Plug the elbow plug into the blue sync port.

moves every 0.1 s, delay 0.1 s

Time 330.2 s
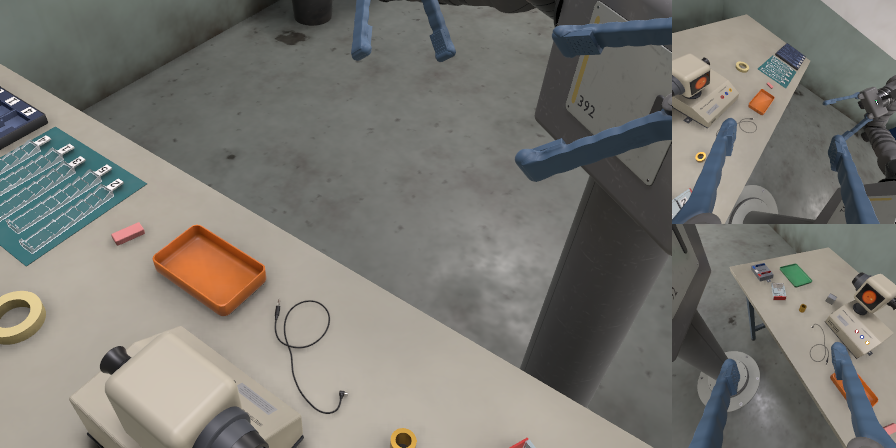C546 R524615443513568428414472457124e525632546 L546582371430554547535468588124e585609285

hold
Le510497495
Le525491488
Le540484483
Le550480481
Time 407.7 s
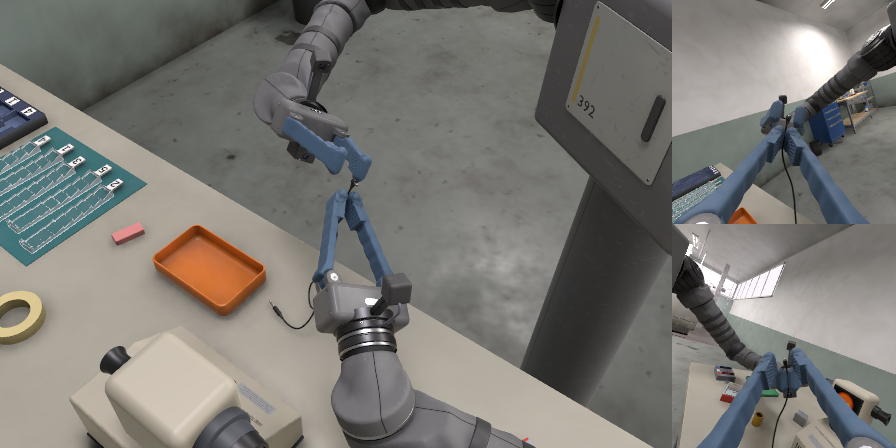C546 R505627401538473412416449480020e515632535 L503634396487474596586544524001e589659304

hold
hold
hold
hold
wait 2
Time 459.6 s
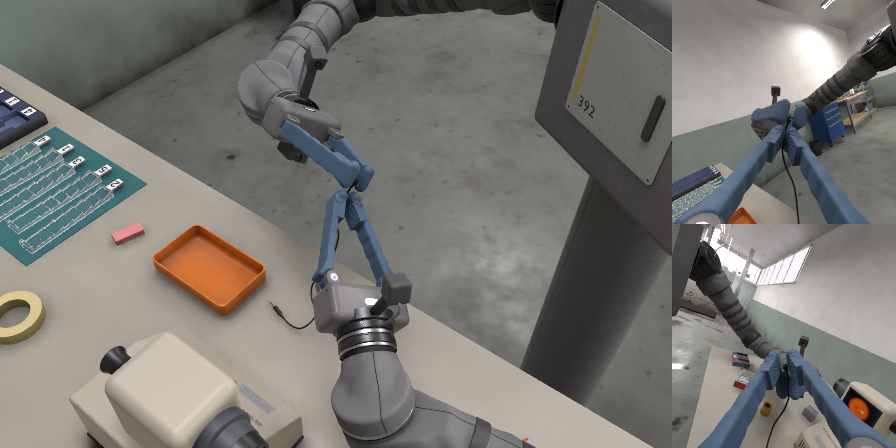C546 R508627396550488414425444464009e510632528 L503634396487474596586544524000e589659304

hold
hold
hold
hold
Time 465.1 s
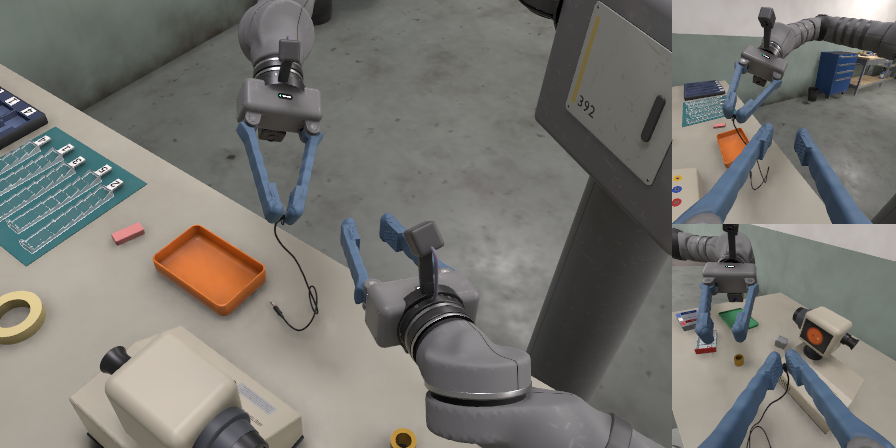C546 R485630381505541409407468481005e501588520 L510629378469526592595510529030e604623280

R470530487521519498500 L507492489490496488500
R469534488521519498500
R470536488521519498500 L501499497497499497500
R471536488521518499500
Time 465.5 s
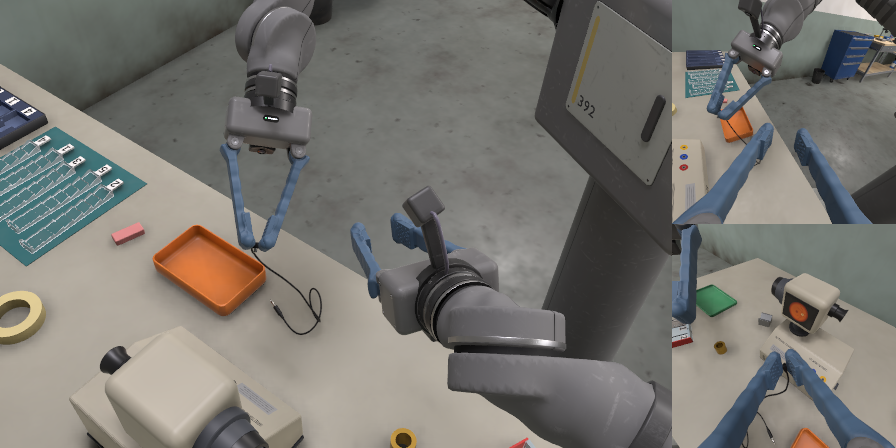C546 R476639377491559420404475492005e502562501 L512627374469541586594500534030e605614278

R475533489519516499500e517467419
R478530489517515499500e512484433
R479529490516514499500e507497442
R478532488517515498500e504507443
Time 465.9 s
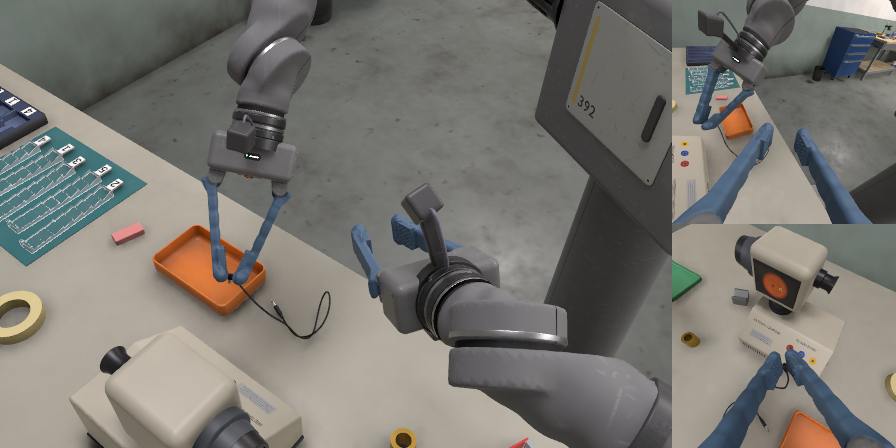C546 R468649374480574436403477504005e507550477 L512627373469542585594500534030e605613278

R477534487518516498500e500516445
R477535487517515498500e497523449
R480533487515513499500e495528457
R484530488511510499500e493530467
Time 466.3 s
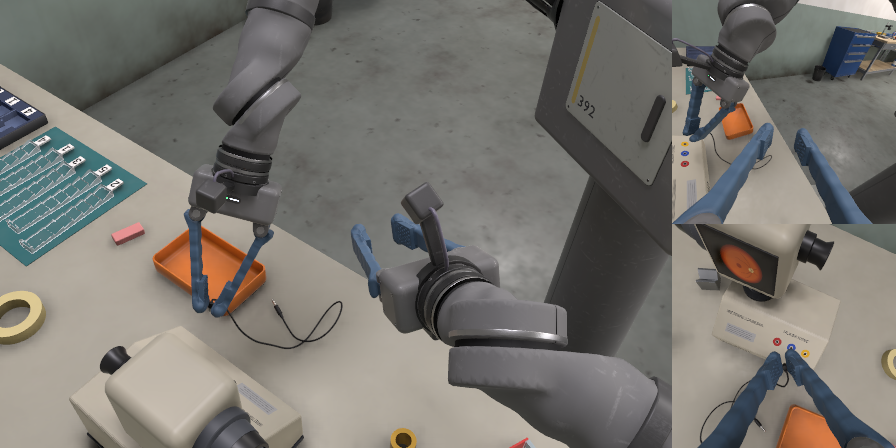C546 R461659370473585454404477515005e507554461 L512627373469542585594500534030e605613278

R487527488507507500500e491531478
R489525489e489530487
R491521491e490527493
hold
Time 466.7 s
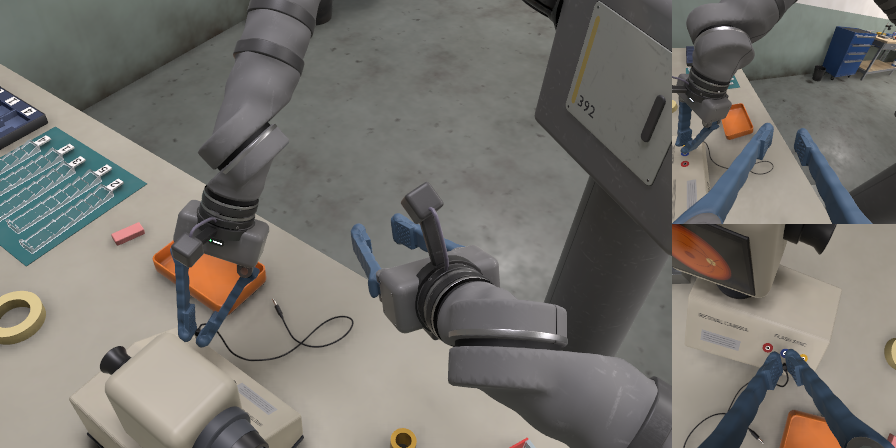C546 R456668366470589466405476521005e504564452 L512627373469542585594500534030e605613278

R497507497
R499502499500500500500
hold
hold
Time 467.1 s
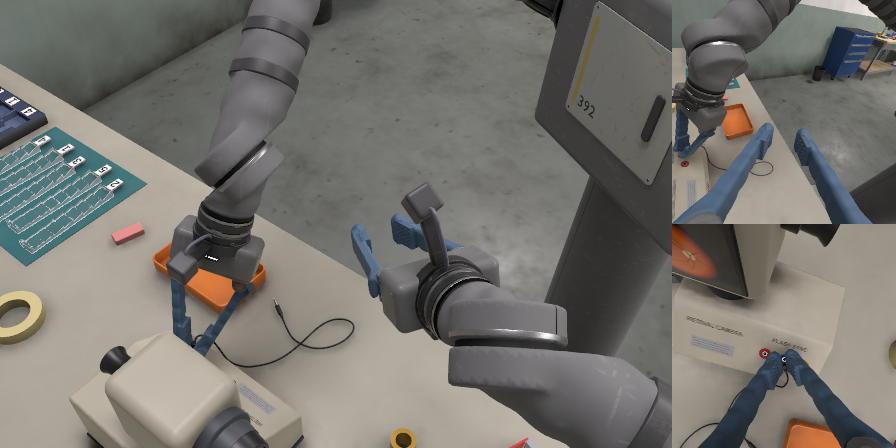C546 R455671365470589466405476522005e502568451 L512627373469542585594500534030e605613278

hold
hold
hold
hold
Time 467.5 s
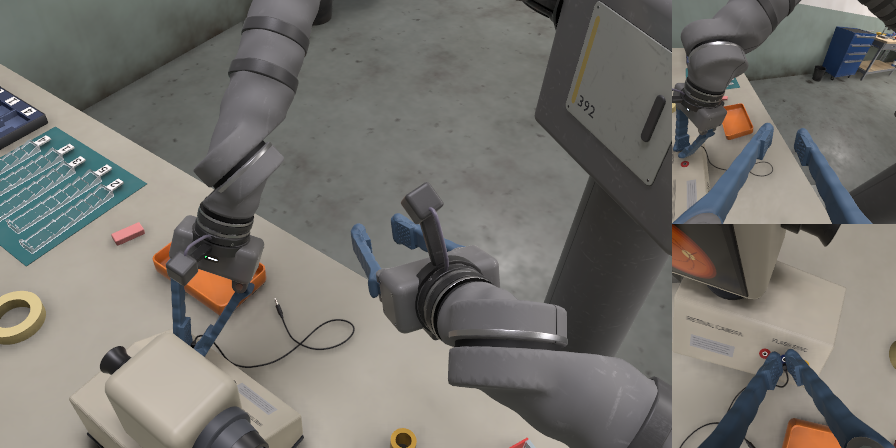C546 R455672365470589466405476521005e502568451 L512627373469542585594500534030e605613278

hold
hold
hold
hold
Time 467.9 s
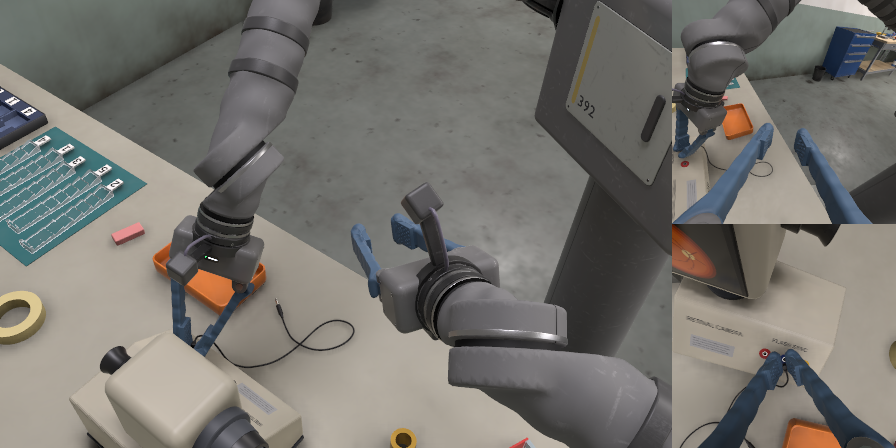C546 R455672365470589466405476522005e502568451 L512627373469542585594500534030e605613278

hold
hold
hold
hold
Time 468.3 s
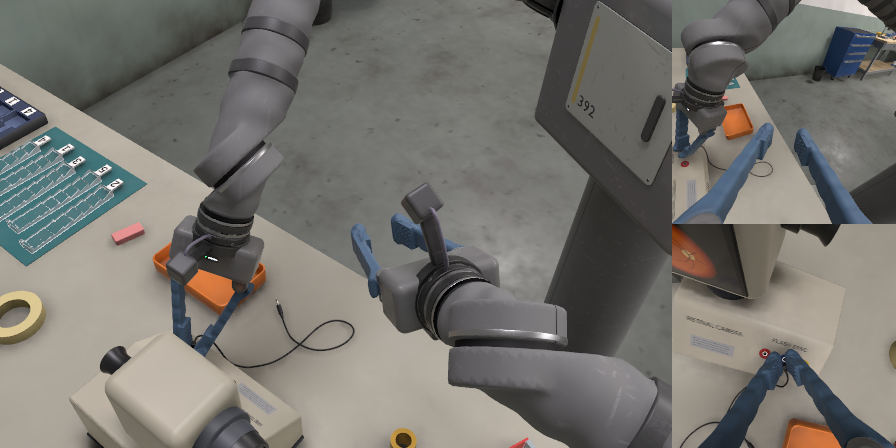C546 R455672365470589466405476522005e502568451 L512627373469542585594500534030e605613278

hold
hold
hold
hold
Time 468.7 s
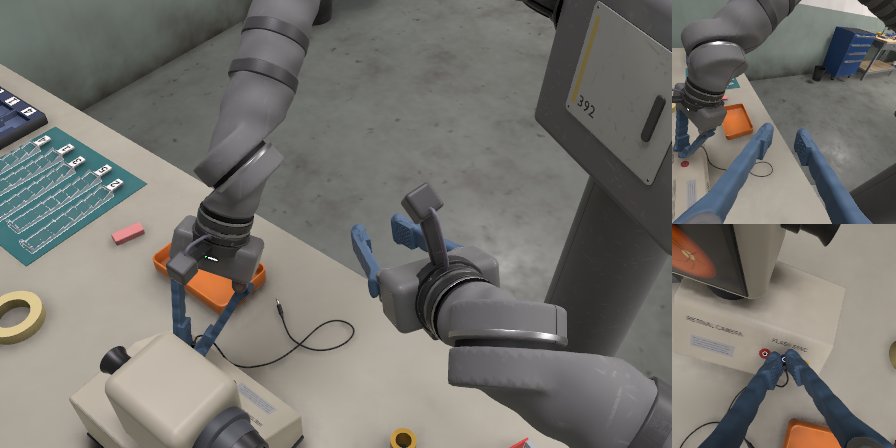C546 R455672365470589466405476522005e502568451 L512627373469542585594500534030e605613278

hold
hold
hold
hold
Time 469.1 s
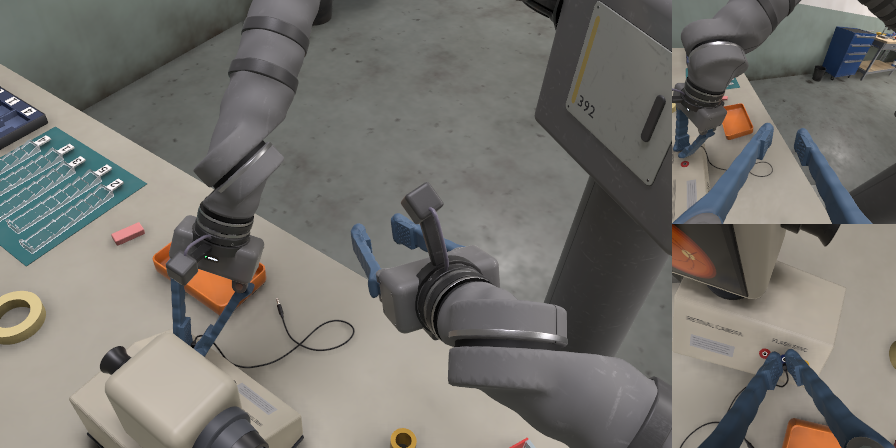C546 R455672365470589466405476522005e502568451 L512627373469542585594500534030e605613278

hold
hold
hold
hold
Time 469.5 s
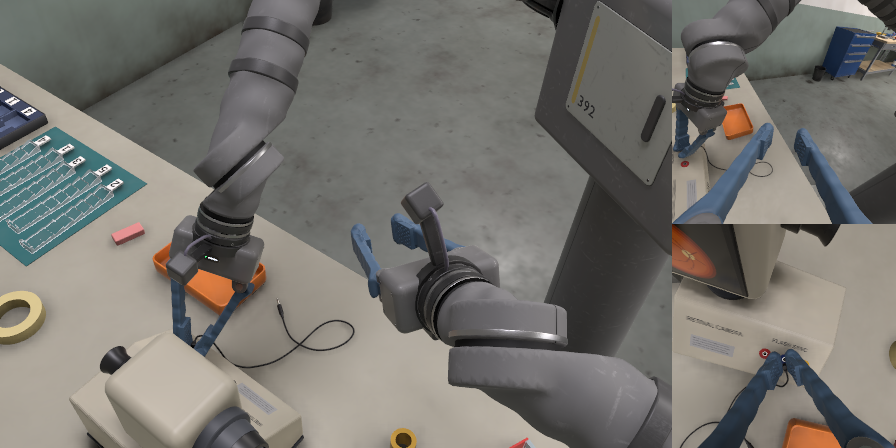C546 R455672365470589466405476522005e502568451 L512627373469542585594500534030e605613278

hold
hold
hold
hold
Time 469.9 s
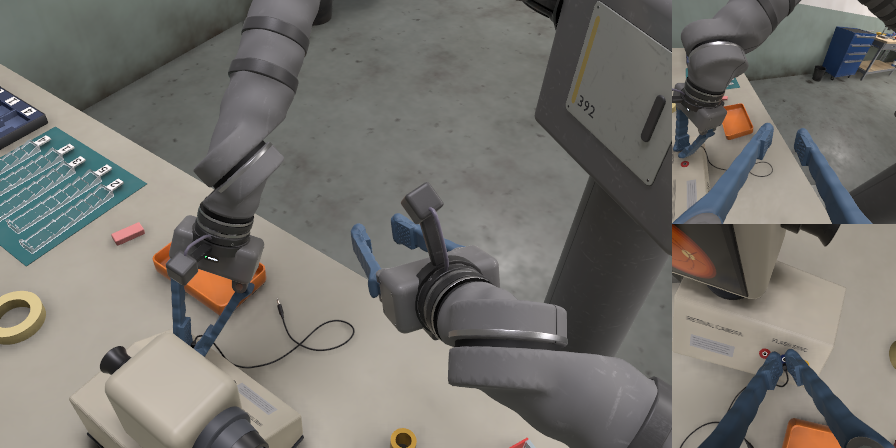C546 R455672365470589466405476522005e502568451 L512627373469542585594500534030e605613278

hold
hold
hold
hold
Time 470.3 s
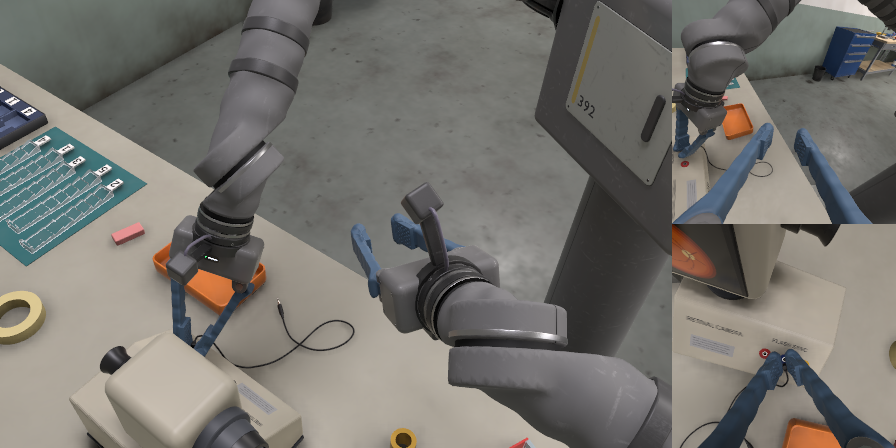C546 R455672365470589466405476522005e502568451 L512627373469542585594500534030e605613278

hold
hold
R499502499
R499503498e497506501
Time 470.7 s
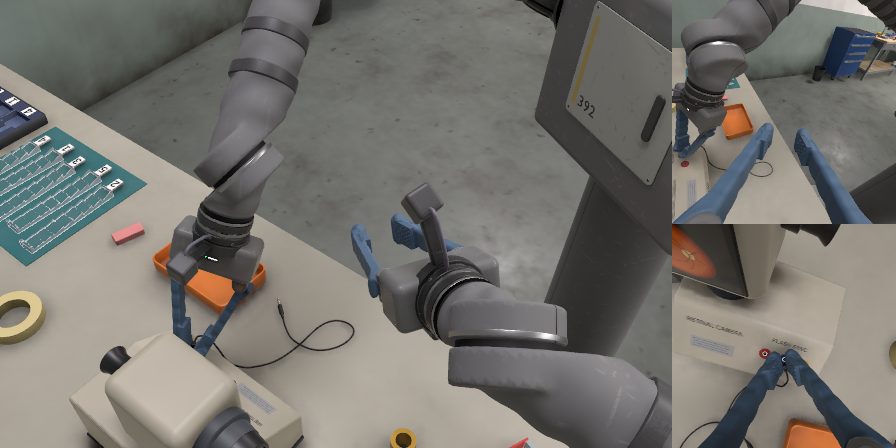C546 R455672365470589466405476522005e502568451 L512627373469542585594500534030e605613278

R499505498e496509502
R498505498e495510503
R498504499e495510503
R498504498e495510504
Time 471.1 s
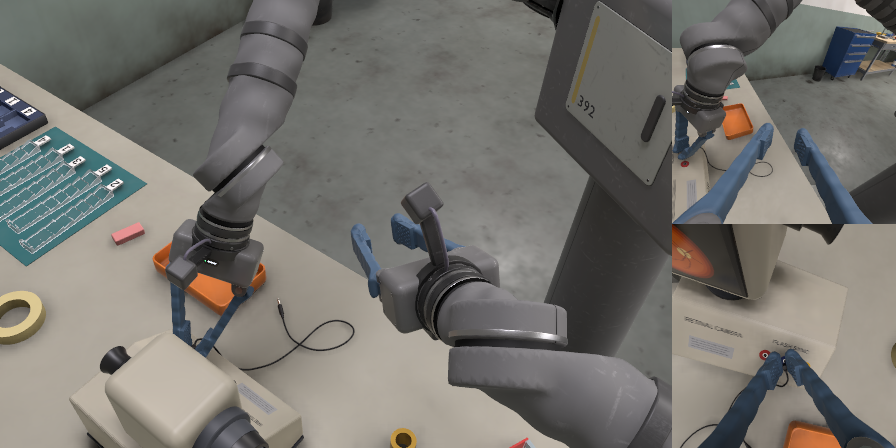C546 R454673364470589466405476521005e501571452 L512627373469542585594500534030e605613278

R499504498e495510503
R499505498e495510503
R499505498e495511503
R498506497e496511502
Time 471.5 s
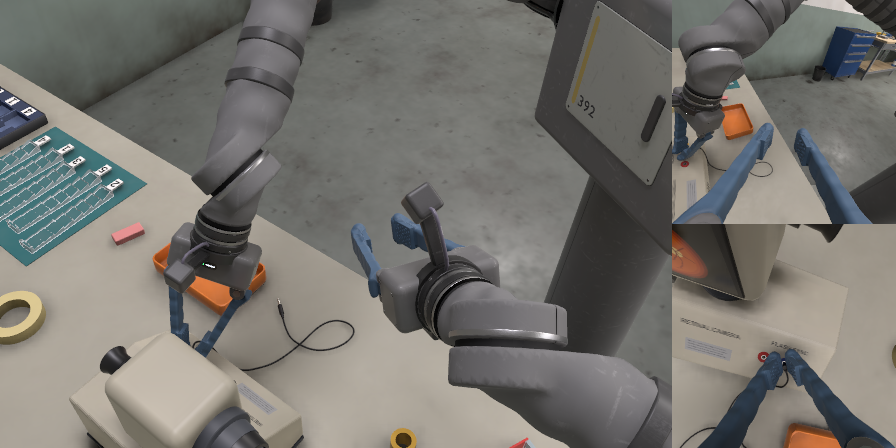C546 R454674364470589466405476522005e500573453 L512627373469542585594500534030e605613278

Re497509501
hold
hold
hold
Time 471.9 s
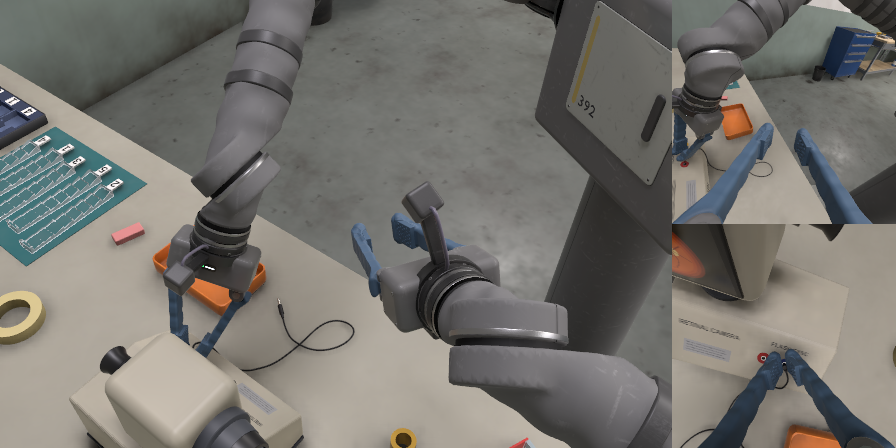C546 R454674364470589466405476522005e499575454 L513626374469542585594500534030e605613278

R499503499
R500501500500500500508e498504503
Re498504504
hold
hold
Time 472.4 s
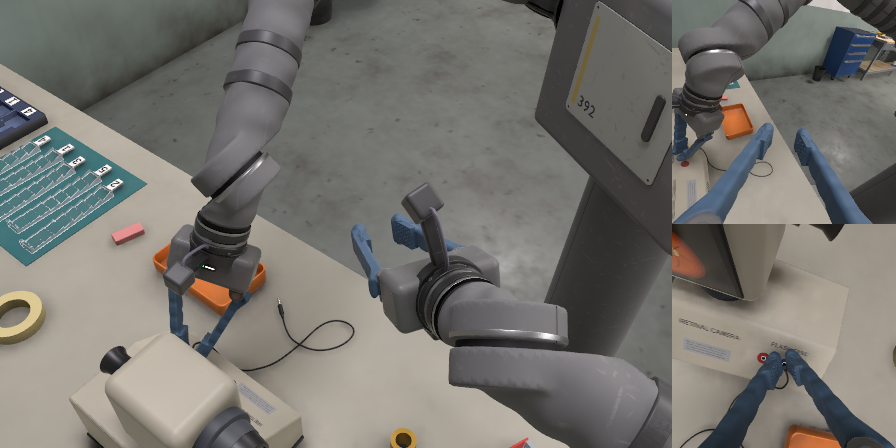C546 R454674364470589466405476522005e498576454 L512627373469542585594500534030e605613278

hold
R501502499
hold
R502499501
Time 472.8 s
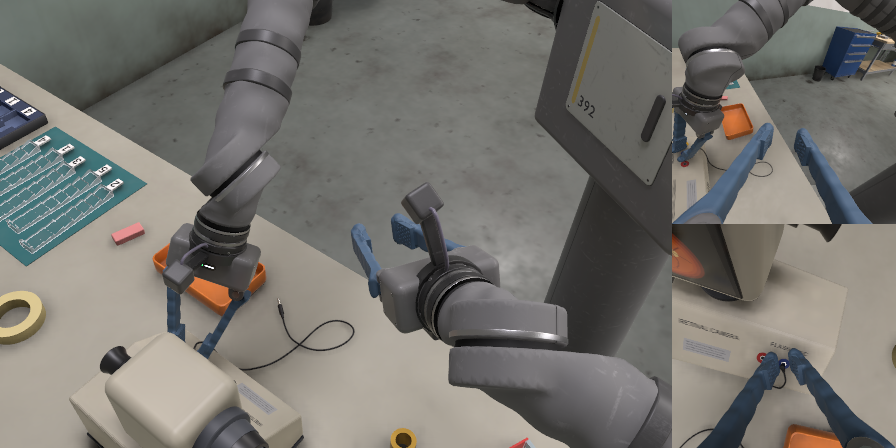C546 R453674364470589466405476522014e498576455 L512627373469542585594500534030e605613278

R503496502e498500506
R503494504e497500509
R503492504e497500510
Re498500508
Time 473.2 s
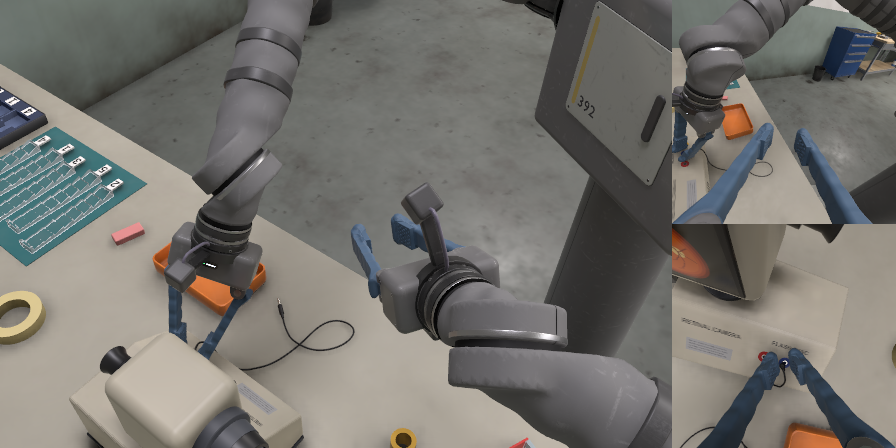C546 R454673364470589466405476522014e498576456 L512627373469542585594500534030e605613278

hold
hold
hold
hold
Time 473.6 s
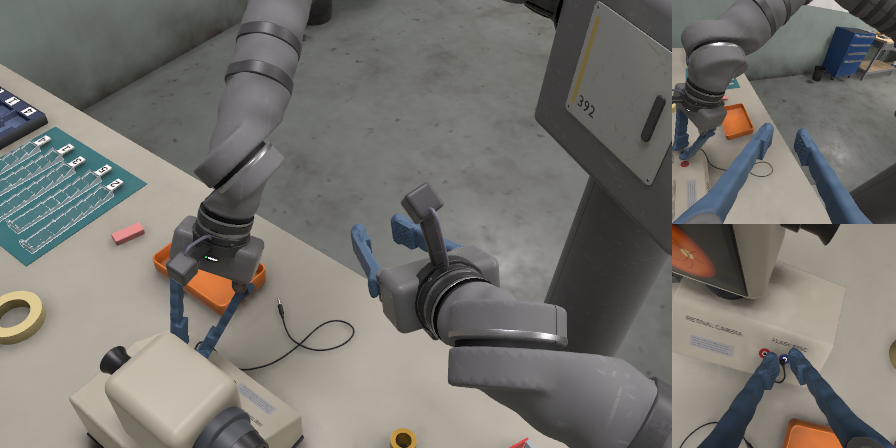C546 R455672365470589466405476522014e497576458 L512627373469542585594500534030e605613278

R500500500500500500508
hold
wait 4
R499501499
R498504498
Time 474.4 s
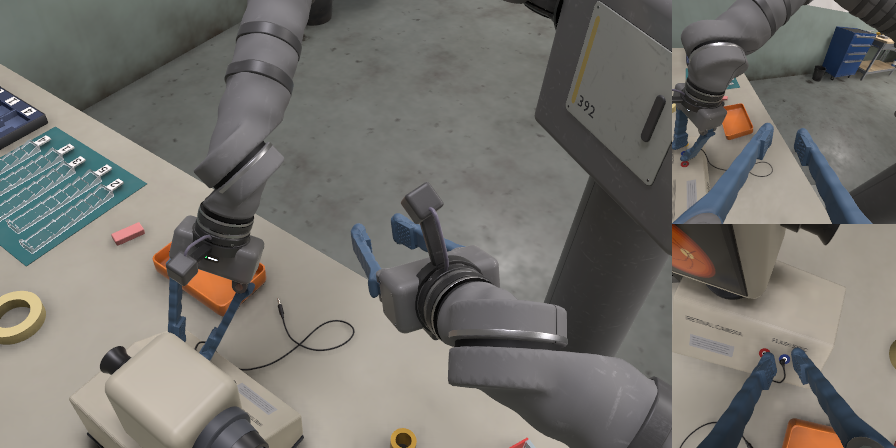C546 R455672365470589466405476522022e497576458 L512627373469542585594500534030e605613278

R498506497
R498507497
R498506497
hold
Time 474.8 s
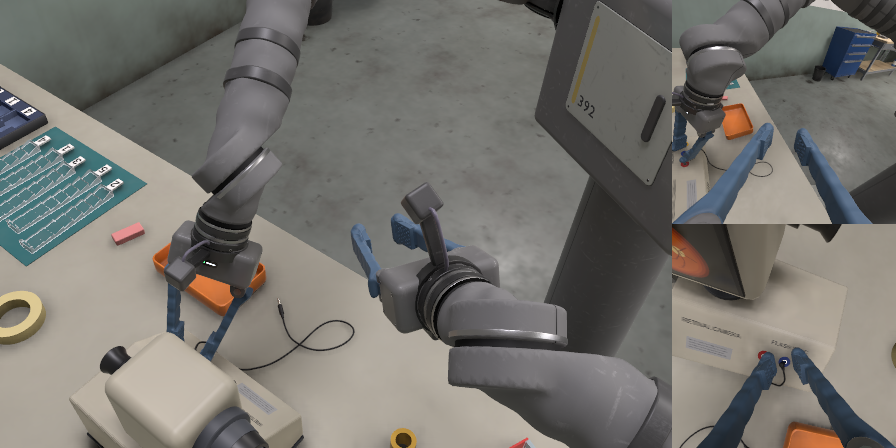C546 R454673364470589466405476522022e497578457 L512627373469542585594500534030e605613278

hold
hold
R500501499500500500497
hold
R500501499500500500494
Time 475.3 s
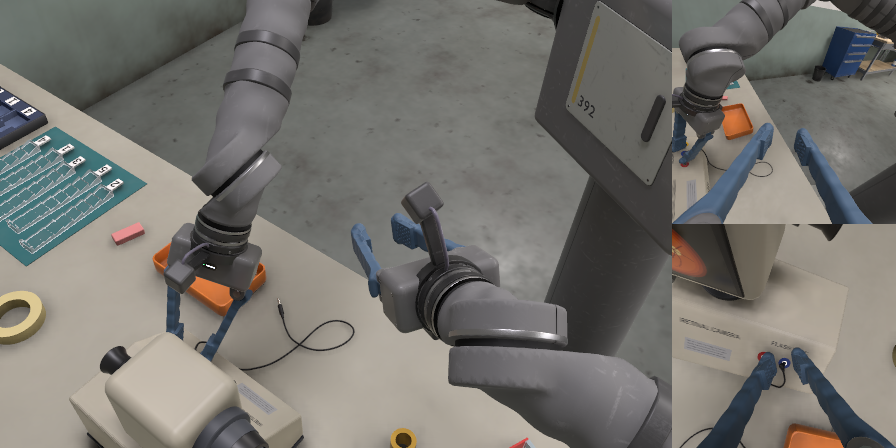C546 R454674364470589466405476522022e497578457 L512627373469542585594500534030e605613278

hold
R499501500500500500496
hold
hold
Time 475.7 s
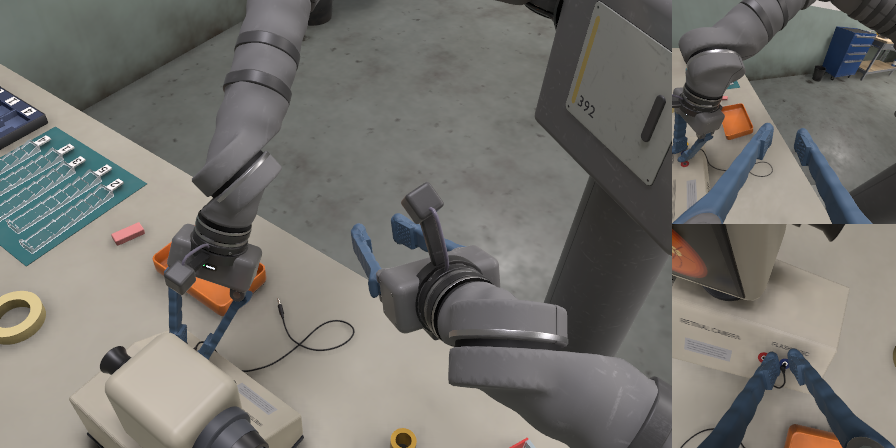C546 R454674364470589466405476522012e497578457 L512627373469542585594500534030e605613278

hold
hold
hold
R500501500500500500503
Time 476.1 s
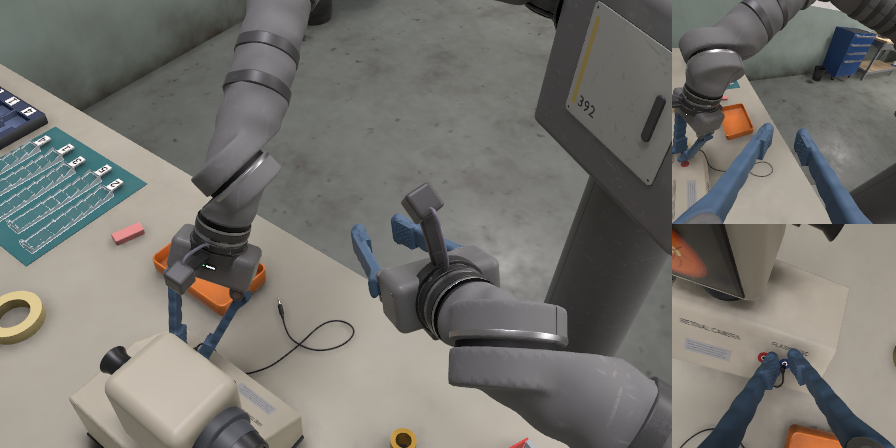C546 R454674364470589466405476522012e497579457 L512627373469542585594500534030e605613278

hold
R500500501
R501498501
R500497502
R501496501
